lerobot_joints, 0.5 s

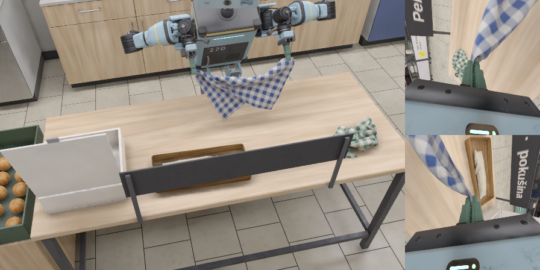R joints 143 59 -78 125 80 -92 -25, 503 -255 310, 67 0 -74, 74 0 67, 2. L joints 152 52 -89 124 81 -88 -18, 504 212 308, 66 0 -75, -75 1 -66, 2. Torso joints 362. Base. Camera 1962 -474 1386, -69 12 -71, 20 98 -3
{"right_j1.pos": 143.2, "right_j2.pos": 58.8, "right_j3.pos": -77.8, "right_j4.pos": 125.2, "right_j5.pos": 79.6, "right_j6.pos": -91.9, "right_j7.pos": -24.6, "right_grip.pos": 2, "left_j1.pos": 152.4, "left_j2.pos": 51.9, "left_j3.pos": -88.8, "left_j4.pos": 124.5, "left_j5.pos": 81.4, "left_j6.pos": -88.2, "left_j7.pos": -17.9, "left_grip.pos": 2, "t1.pos": 362.1, "forward.pos": 0.0, "left.pos": 0.0, "turn_left.pos": 0.0}

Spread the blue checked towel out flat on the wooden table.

{"right_j1.pos": 143.3, "right_j2.pos": 58.7, "right_j3.pos": -77.8, "right_j4.pos": 125.3, "right_j5.pos": 79.6, "right_j6.pos": -92.0, "right_j7.pos": -24.4, "right_grip.pos": 0, "left_j1.pos": 152.4, "left_j2.pos": 52.2, "left_j3.pos": -88.8, "left_j4.pos": 124.7, "left_j5.pos": 81.4, "left_j6.pos": -88.2, "left_j7.pos": -18.0, "left_grip.pos": 0, "t1.pos": 362.1, "forward.pos": -0.9, "left.pos": -77.5, "turn_left.pos": 0.0}
